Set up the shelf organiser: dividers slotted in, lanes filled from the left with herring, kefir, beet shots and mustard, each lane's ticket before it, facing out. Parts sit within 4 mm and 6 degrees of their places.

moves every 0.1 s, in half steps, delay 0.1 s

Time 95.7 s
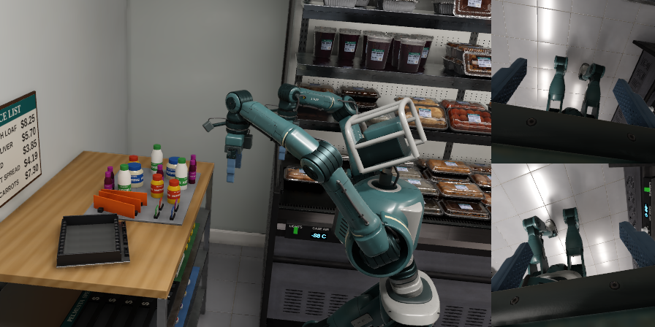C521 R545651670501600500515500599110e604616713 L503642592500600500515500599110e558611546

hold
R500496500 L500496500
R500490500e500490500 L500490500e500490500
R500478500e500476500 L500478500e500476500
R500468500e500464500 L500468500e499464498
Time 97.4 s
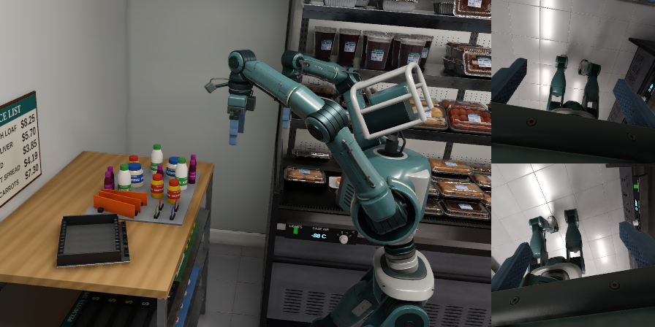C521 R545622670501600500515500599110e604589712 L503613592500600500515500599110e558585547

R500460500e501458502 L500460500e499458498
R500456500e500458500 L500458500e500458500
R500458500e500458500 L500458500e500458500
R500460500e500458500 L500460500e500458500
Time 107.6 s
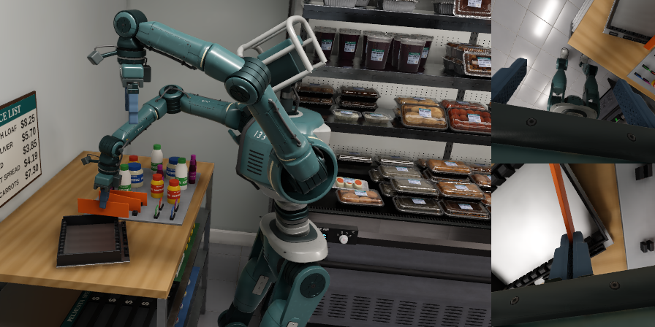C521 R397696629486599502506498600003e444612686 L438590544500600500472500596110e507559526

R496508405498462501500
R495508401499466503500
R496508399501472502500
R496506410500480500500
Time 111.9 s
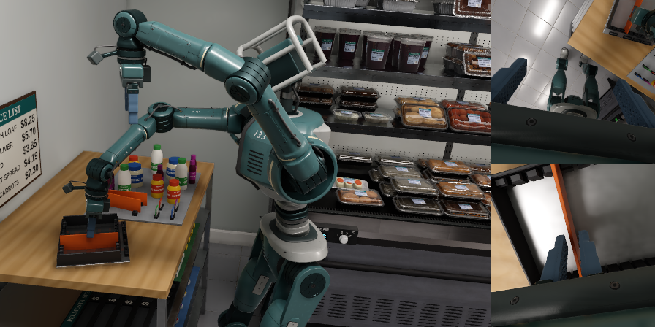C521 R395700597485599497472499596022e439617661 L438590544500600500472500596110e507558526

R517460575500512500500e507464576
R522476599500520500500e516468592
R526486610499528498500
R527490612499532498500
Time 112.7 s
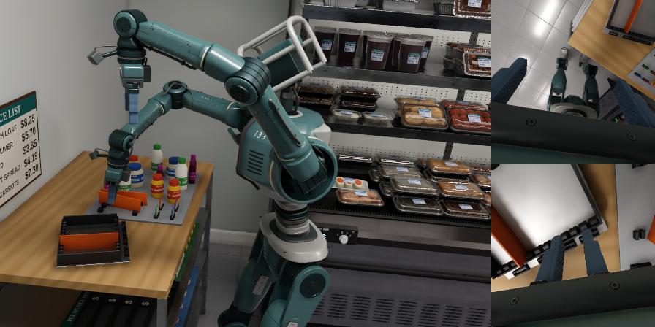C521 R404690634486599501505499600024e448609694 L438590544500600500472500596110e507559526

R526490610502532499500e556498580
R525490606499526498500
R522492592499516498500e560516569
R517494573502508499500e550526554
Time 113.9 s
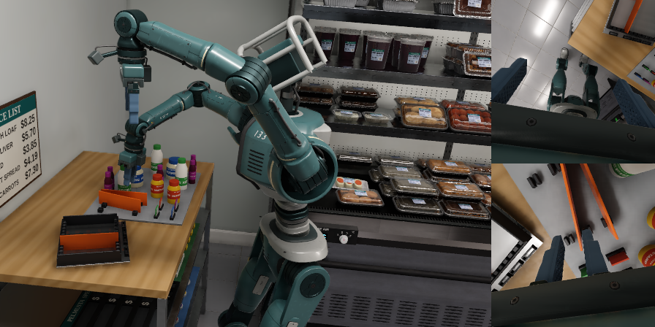C521 R409690668488599506531499595024e465613717 L438590544500600500472500596110e507559526

R460564517
R473562512501498502500
R487552505
R496542501500500500476
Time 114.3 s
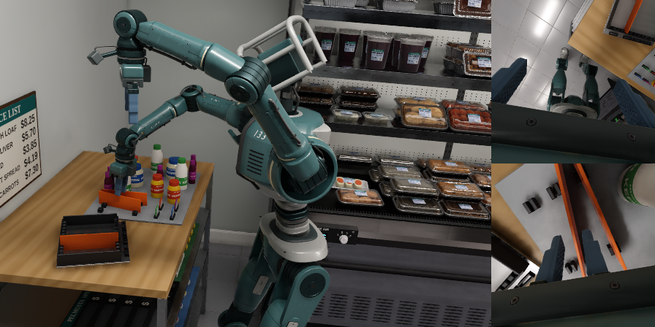C521 R401703672488599506531498595024e460617713 L438590544500600500472500596110e507559526

R500524500
R500512500
hold
hold
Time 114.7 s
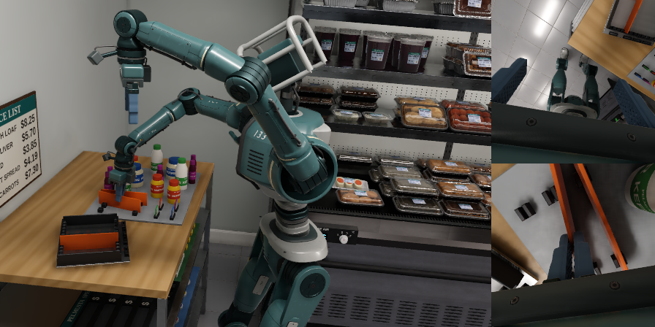C521 R401708672488599506531498595004e459619711 L438590544500600500472500596110e507559526

hold
R502480499
R502454499e510478509
R499424498
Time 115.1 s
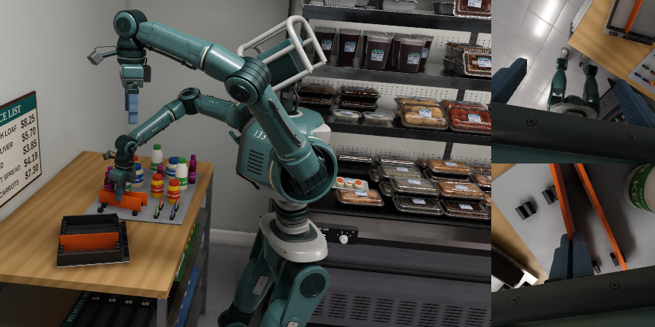C521 R401704672487599506531498595003e460617712 L438590544500600500472500596110e507559526

R500406500
R500396500500500500500
R499398496
R496422484
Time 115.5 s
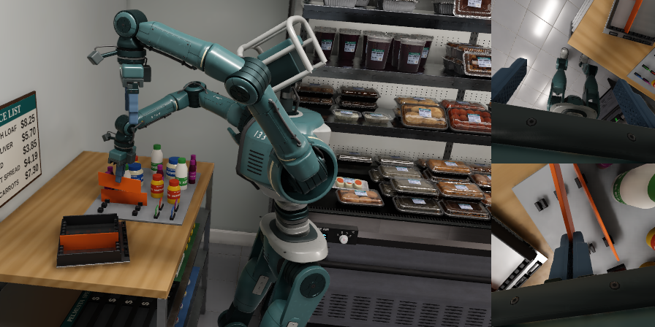C521 R401684672487599505531499595003e464611715 L438590544500600500472500596110e507559526

R496454465500496500500
R490490440500490500500e470484466
R486516418500482500500e454488447
R483534404500474500500
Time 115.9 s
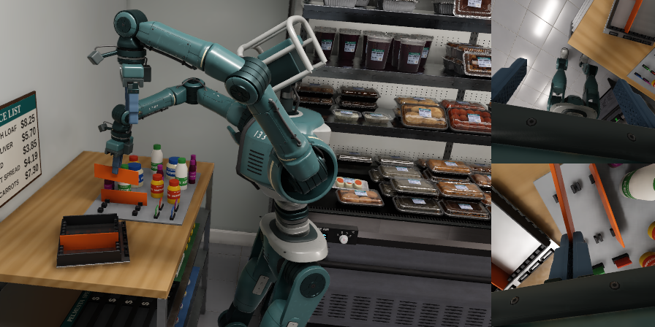C521 R399679663487599505526499596003e461609712 L438590545500600500472500596110e507559526

R483538399500466500500
R484538401500464500500
R486536405500464500500
R486538405498464501500
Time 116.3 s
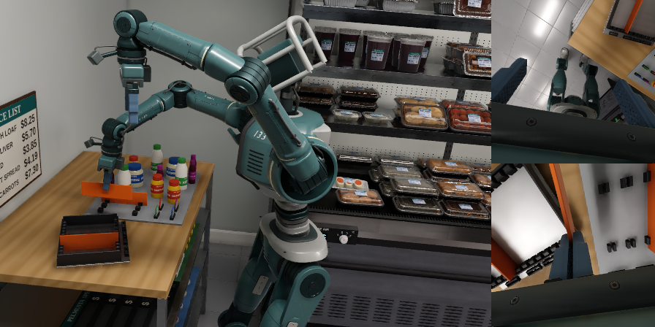C521 R396687643487599502503498600003e450610698 L438590544500600500472500596110e507559526

R484538401498464501500
R485538403500468500500
R486534407500474500500
R489530419499482503500e481516426
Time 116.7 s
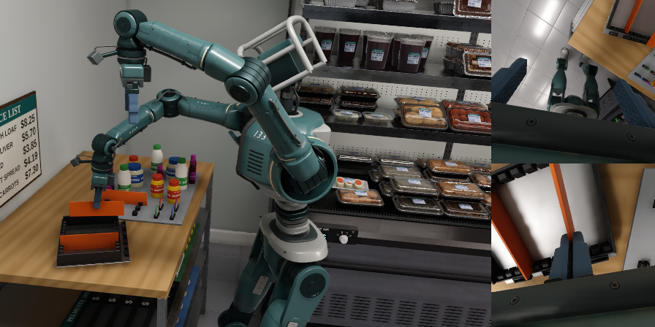C521 R392695622487599499479499598003e443614682 L438590544500600500472500596110e507559526

R489524438499490503500
R493512464
hold
R500500500
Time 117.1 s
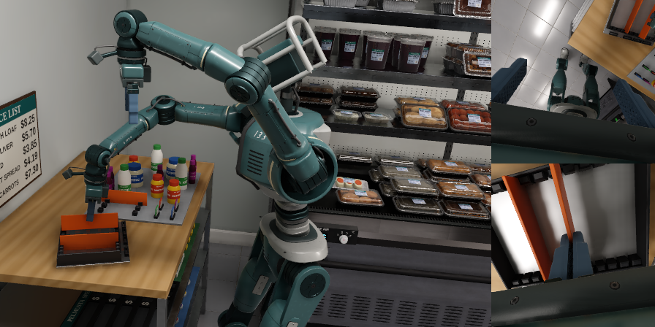C521 R391699611486599498473499596003e440618670 L438590544500600500472500596110e507559526

hold
hold
hold
R498512501
R498524501
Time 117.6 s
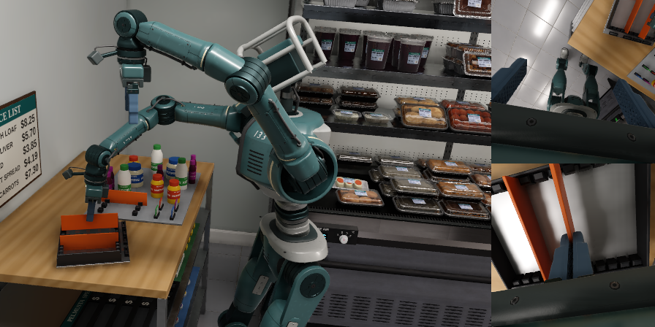C521 R391699611486599497473499596003e440618670 L438590544500600500472500596110e507559526

R500532500
R500528500
R502528499499500498500
R503534501
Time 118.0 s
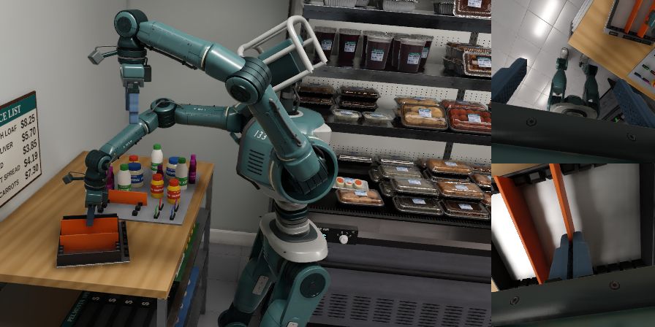C521 R390703611485599497473499596003e440621669 L439590544500600500472500596110e507559526

R501538502
R501542502
R501540502
hold
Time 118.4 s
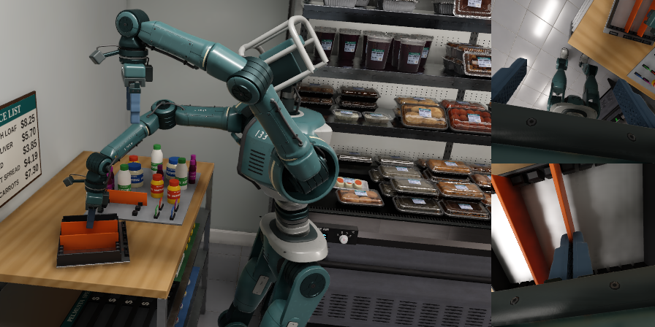C521 R390706612485599497473499596003e440622669 L439590545500600500472500596110e507559526

hold
hold
R501538502
R500546500
R500548500
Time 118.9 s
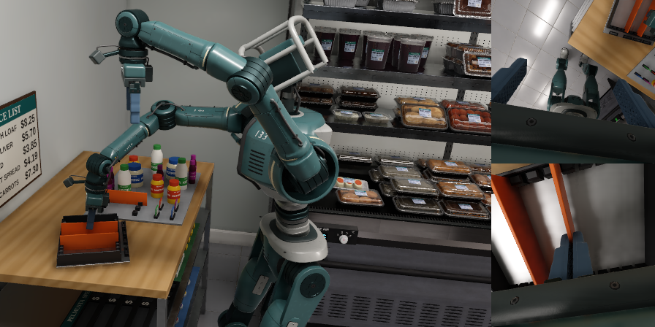C521 R390706612485599497473499596003e440622668 L439590544500600500472500596110e507559526

R501542502
R503540501
hold
hold
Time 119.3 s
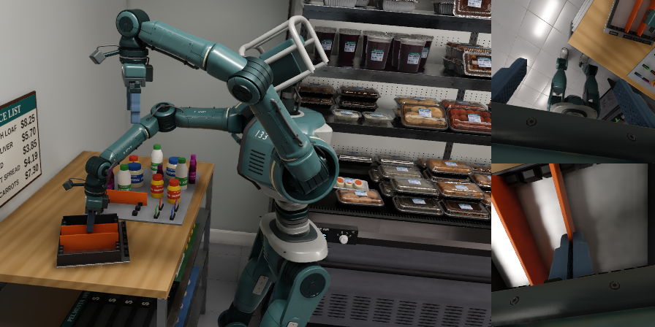C521 R390708611486599497473499596003e440624667 L439590545500600500472500596110e507559526

R503522501
R503506501501500497513
R503504501
R500500500
hold
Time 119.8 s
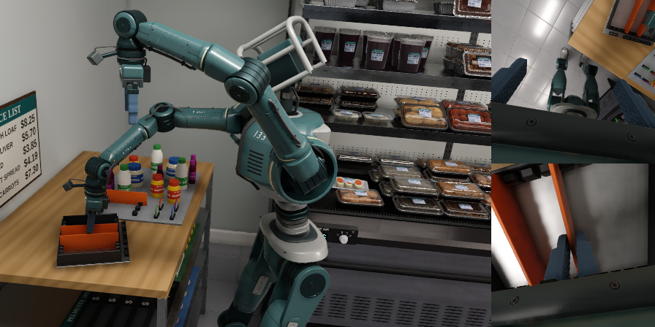C521 R390709612487599498473499596015e440624668 L438590544500600500472500596110e507559526

hold
hold
hold
hold
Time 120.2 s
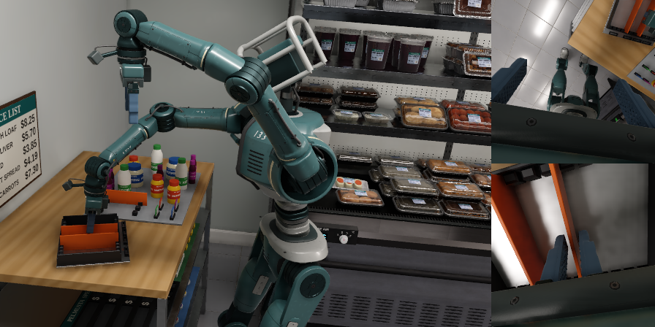C521 R391708612487599498473499596016e440624668 L438590544500600500472500596110e507559526

R501468502
R503438507500500500508
R507424523
R517438545500502500500
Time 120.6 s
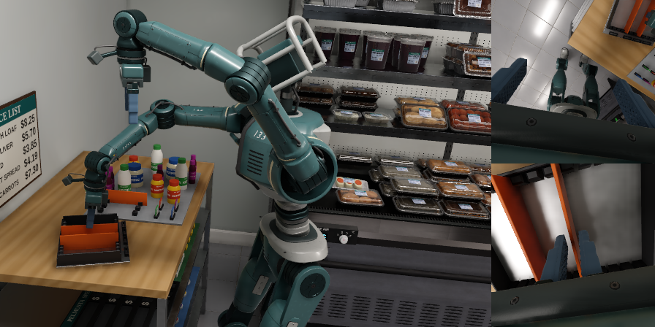C521 R391702612487599497473499596019e440620670 L438590544500600500472500596110e507559526

R526452574500506500500
R534466596500512500500
R539474609500516500500e541472602
R539478609500518500500
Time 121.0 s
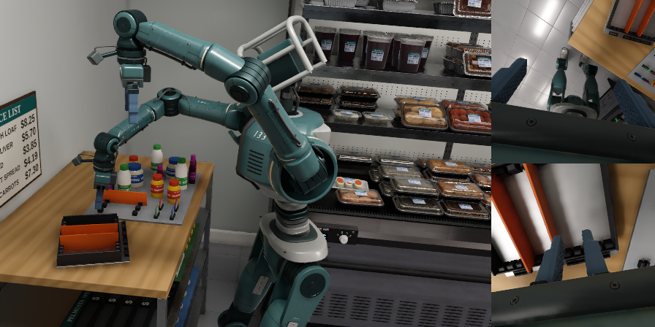C521 R396691626486599498477499597024e444613686 L438590544500600500472500596110e507559526

R538478607500518500500
R537478610502520499500
R537478610501520497500
R537478610502520499500
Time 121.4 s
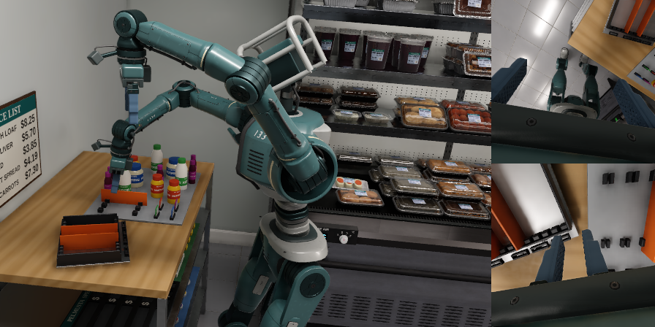C521 R404686648486599499490499600024e455610706 L438590544500600500472500596110e507559526

R538480607500516500500
R537484604500514500500
R532492591500510500500
R525498572502506499500
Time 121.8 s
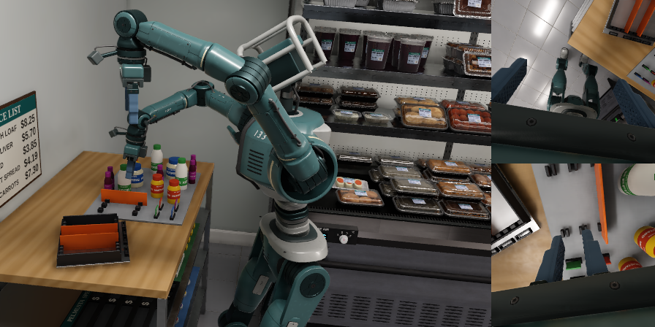C521 R412682671486599501502499600024e472613722 L438590544500600500472500596110e507559526

R514502542
hold
hold
hold
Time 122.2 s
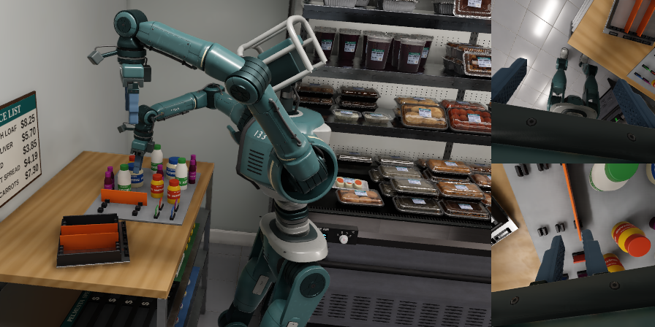C521 R415682680486599502505499600024e479616728 L438590544500600500472500596110e507559526

R494522502
R487546505
R481570505e478502487
R478580504e472502483
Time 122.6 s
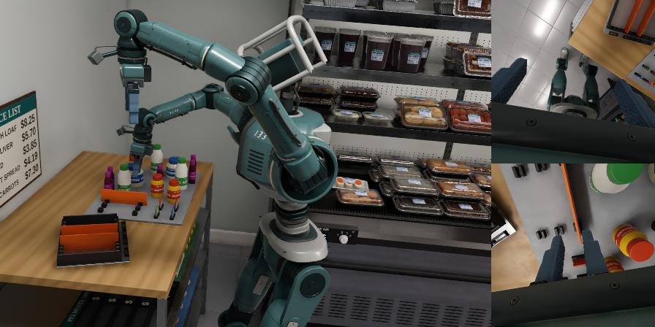C521 R413688681487599502505499600024e477616726 L438590544500600500472500596110e507559526

R484582504e473512485
R493576503
R496562501
R498544501498498501476
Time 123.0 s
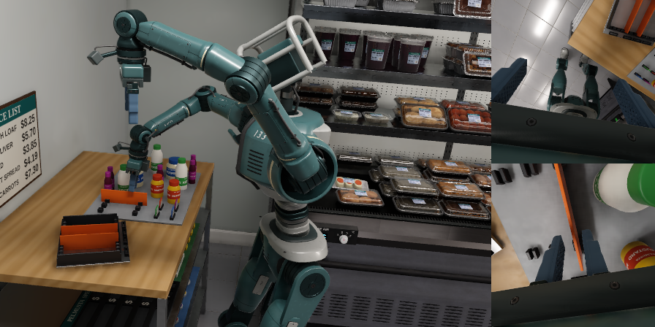C521 R411703682487599502505498600024e472618723 L438590544500600500472500596110e507559526

R499526498
R502512499500500500500
hold
hold
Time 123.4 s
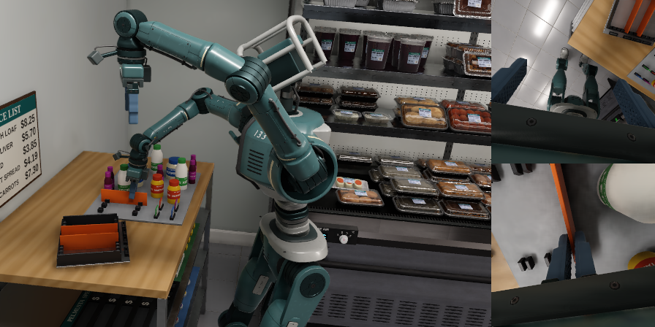C521 R411709682487599502504499600004e471620722 L438590544500600500472500596110e507559526

R500500500
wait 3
R500476500
R500448500
R497416499
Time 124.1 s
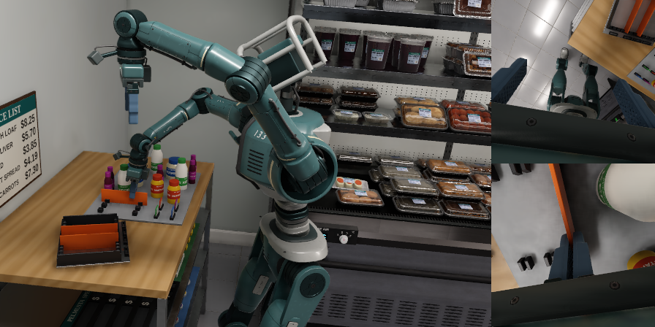C521 R411708682487599502505499600003e471619722 L438590544500600500472500596110e507559526

R500398500
R500386500
R500386500
R497400493
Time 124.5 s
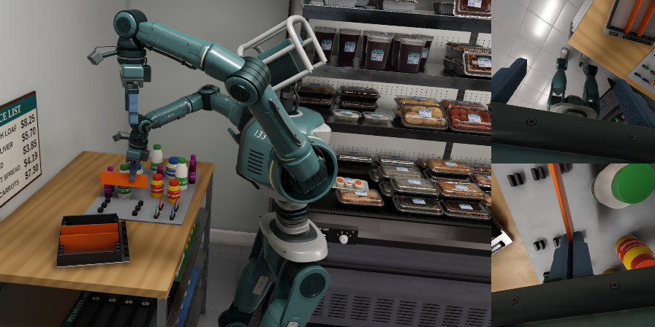C521 R411688682486599501505499600003e476617726 L438590544500600500472500596110e507559526

R495424481
R489466455500496500500e471478479
R482504434500492500500e452476464
R478532414500488500500
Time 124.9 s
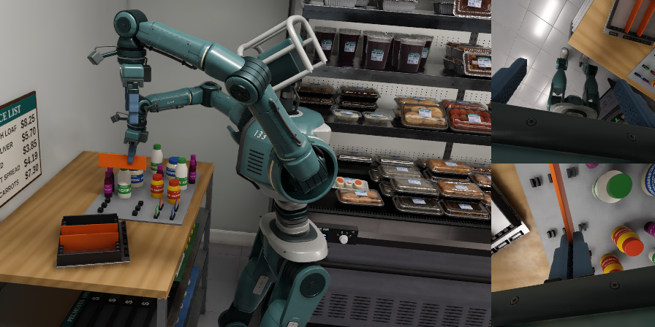C521 R409672677487599501504499600003e475613724 L438590544500600500472500596110e507559526

R475548405500484500500
R475554398500480500500
R475554398498478501500
R476552398498478501500
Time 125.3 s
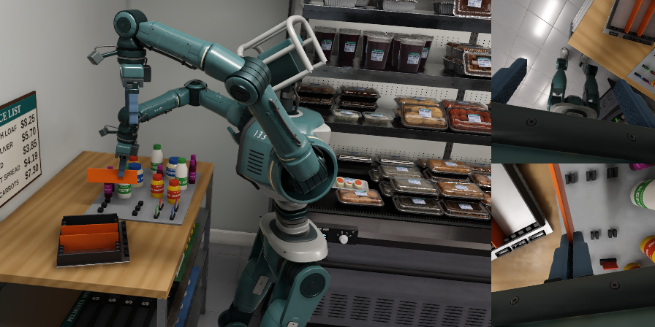C521 R404681659487599501493498600003e461611713 L438590544500600500472500596110e507559526

R475552400499480503500
R475552400501482502500
R476550402500484500500e452518411
R479542416498488501500
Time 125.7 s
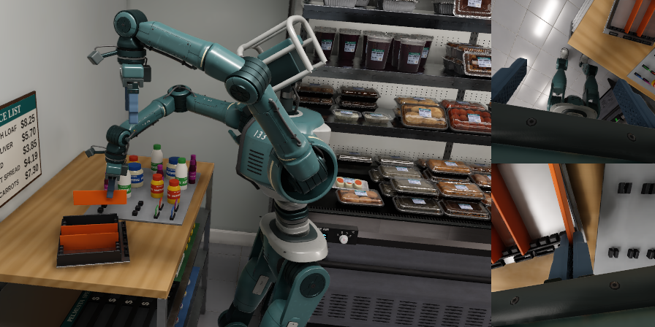C521 R399692638487599499478499598003e449614696 L438590544500600500472500596110e507559526

R484532435
R491520465
hold
hold
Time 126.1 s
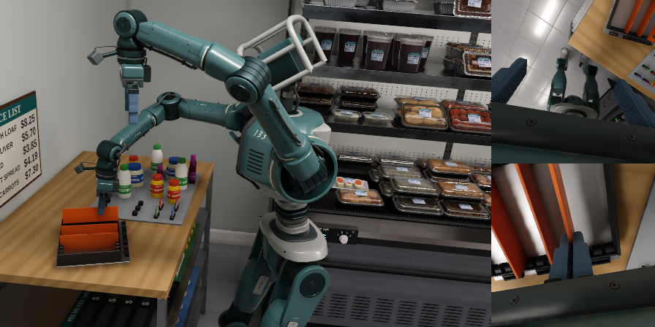C521 R396699624487599497473499596003e443618683 L438590544500600500472500596110e507559526

hold
R500498500
R500500500
R498508501
R498518501501498502500
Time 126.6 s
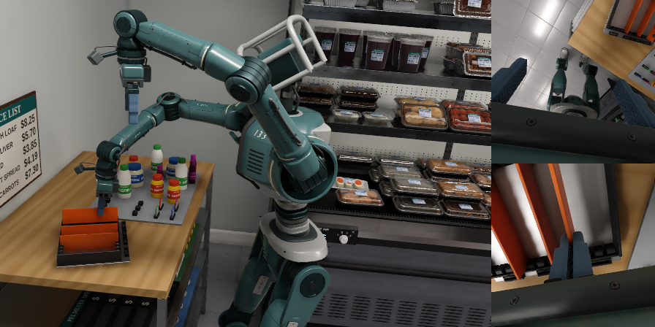C521 R396699624486599497473499596003e443618683 L438590544500600500472500596110e507559526

R497524499
R500522500
R500522500
R500520500
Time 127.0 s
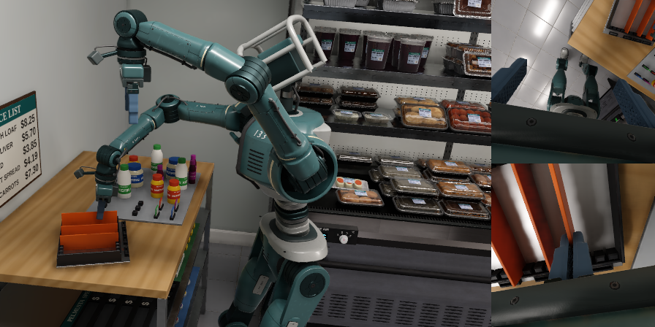C521 R395703624486599497472499596003e443620683 L438590544500600500472500596110e507559526

R501522502
R501524502
hold
R500518500
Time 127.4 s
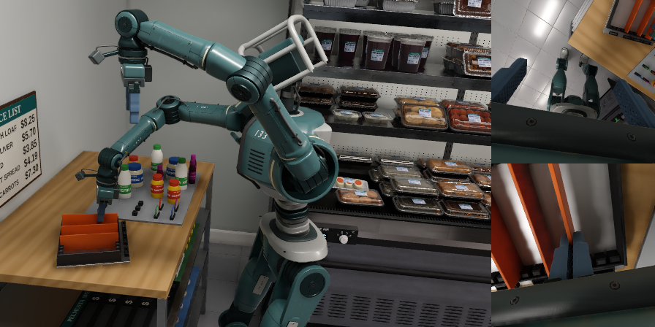C521 R396705624484599497472499596003e443621683 L439590545500600500472500596110e507559526

R498516501
hold
R498514501
R498508501
R498498501
R498486501
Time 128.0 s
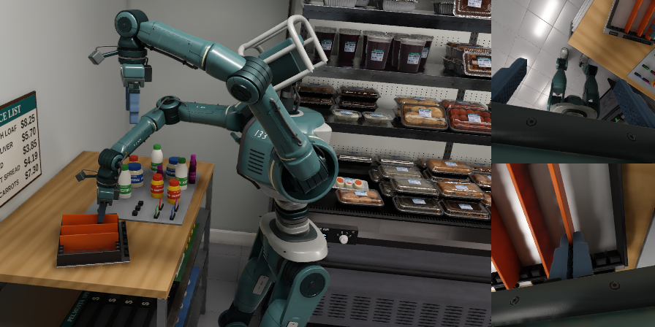C521 R396706624484599497472498596003e443621683 L439590544500600500472500596110e507559526

R497472499
R497464499
R497460499
hold
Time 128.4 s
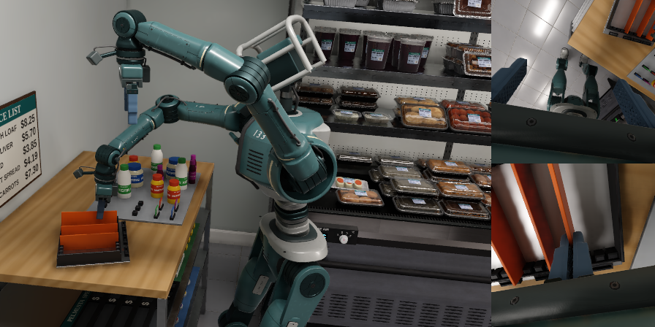C521 R395701624486599497472499596003e443620683 L438590544501600500472500596110e507559526

R503496501
R500502500
hold
R502502499
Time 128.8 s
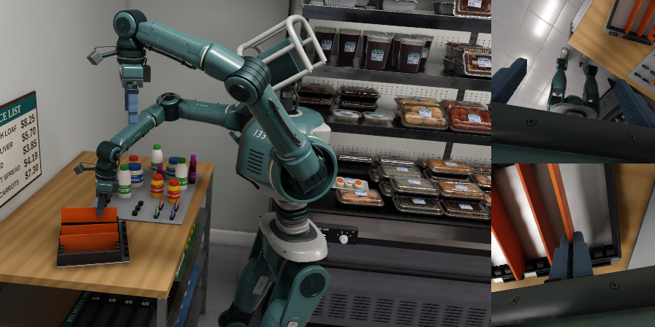C521 R395699624486599497472499596003e443618684 L438590544500600500472500596110e507559526

R502510499502500495500
R502520499504500492500
R500524500502502493500
R501524502
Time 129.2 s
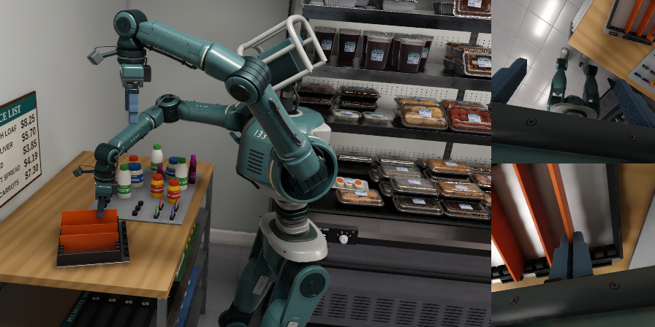C521 R396702624489599499472498596003e443619682 L438590544500600500472500596110e507559526

R501520502500500500500
R501520502
R501524502
R501526502
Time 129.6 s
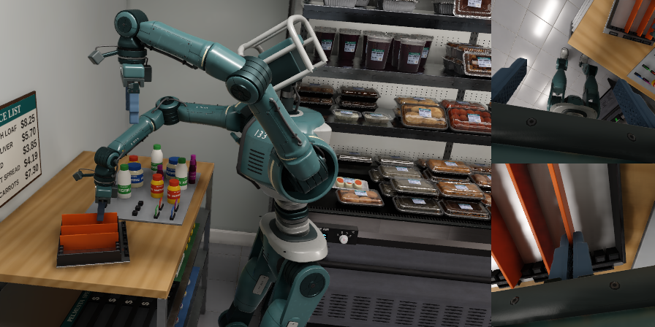C521 R396705624488599498473499596003e442621681 L439590544500600500472500596110e507559526

R501522502
R500518500
hold
hold
R498506501
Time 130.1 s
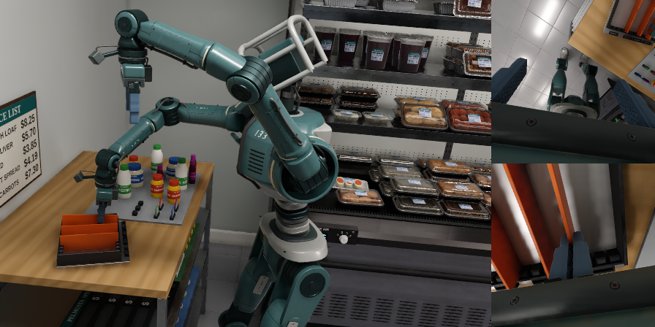C521 R396706624488599498473498596003e442622681 L439590544500600500472500596110e507559526

R498498501
R498484501
R498472501
R497462499e501476502 Le500502500
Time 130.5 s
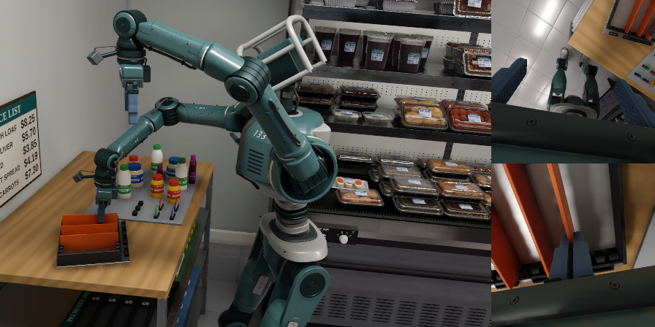C521 R396705624491600499473499596003e442622681 L438591544501600500472500596110e507559526

R497458499
hold
R503498501
hold
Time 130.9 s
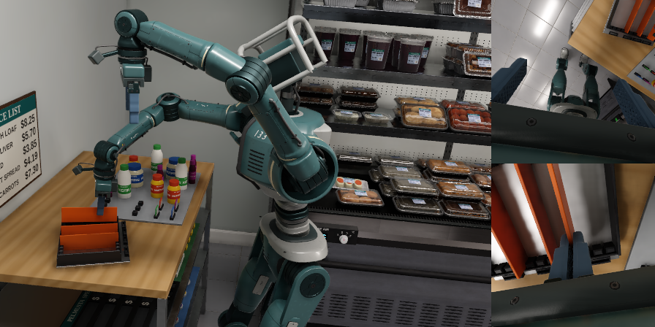C521 R396699624489599499473498596003e443618682 L439590544500600500472500596110e507559526

hold
hold
hold
R502510499500500496500
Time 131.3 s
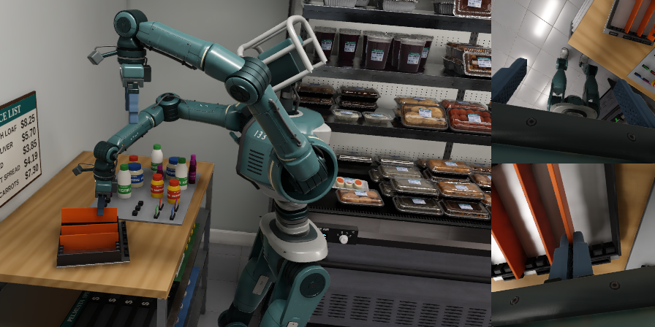C521 R396699624490599499473498596003e443618682 L438590544500600500472500596110e507559526

R502518499501500491500
R502522499502500493500
R500522500
R501522502
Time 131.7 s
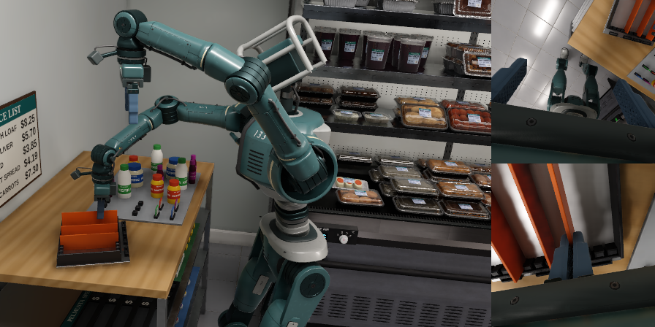C521 R396703624494600499473499596003e442620680 L438590544500600500472500596110e507559526

R501522502
R501524502
R503528501
hold
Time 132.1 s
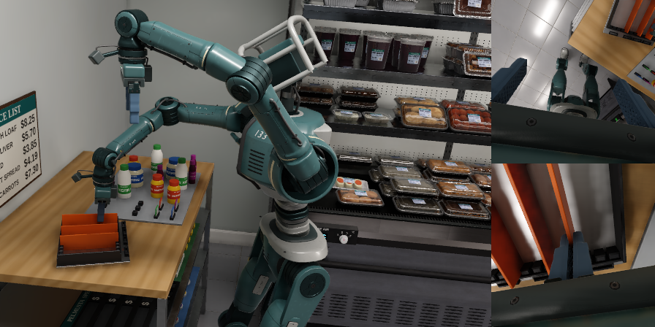C521 R396705624492600499473499596003e442621680 L439590545500600500472500596110e507559526

hold
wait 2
R498508501
R498500501
R498486501
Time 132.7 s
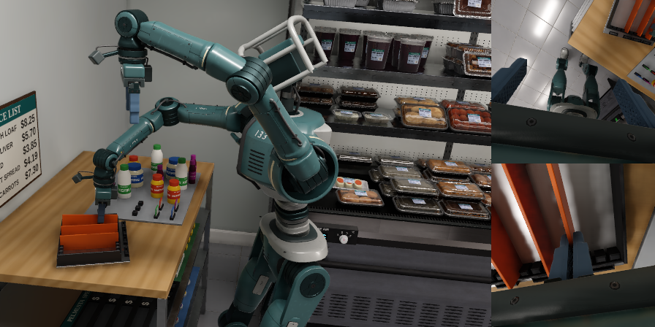C521 R396706624492600499473498596003e442622680 L439590544500600500472500596110e507559526

R500474500
R499464498
R499460498
R500472500
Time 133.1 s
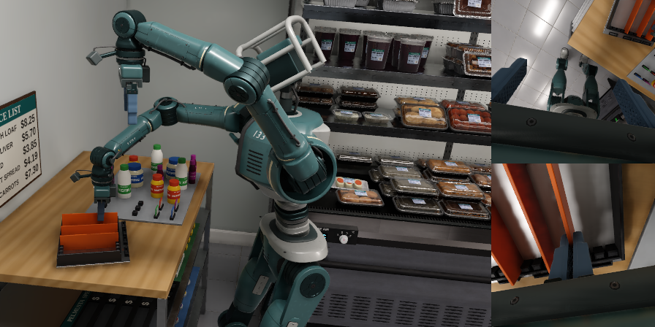C521 R396703624495600500473499596003e442621680 L438590544501600500472500596110e507559526

hold
hold
hold
hold
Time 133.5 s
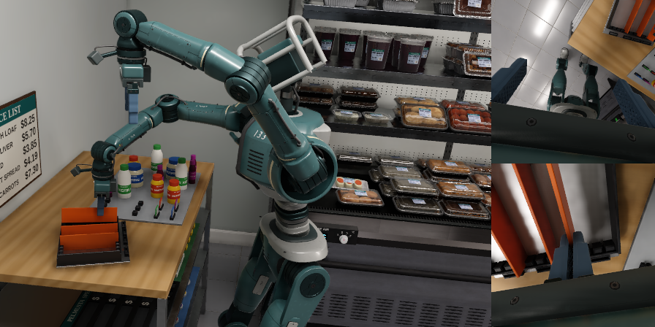C521 R396700624494600499473499596003e442619681 L438590544500600500472500596110e507559526

hold
hold
R500502500
hold
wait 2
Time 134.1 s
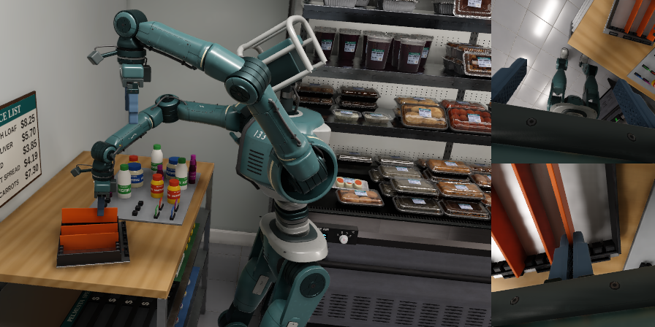C521 R396700624494600500473499596003e442619681 L438590544500600500472500596110e507559526

R502512499500500496500
R502524499502500493500
R500530500
R500526500
R501526502
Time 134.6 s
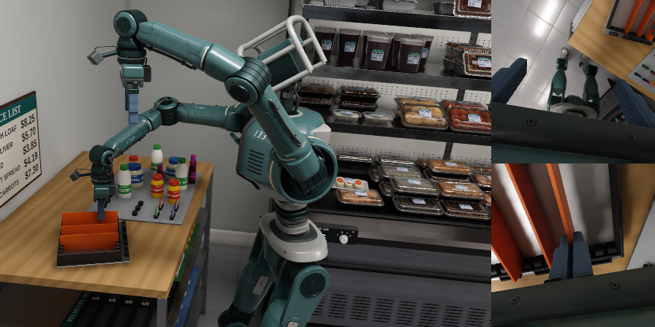C521 R396704624497600500473499596003e442621679 L438590544500600500472500596110e507559526

R503528501
R503524501
hold
hold
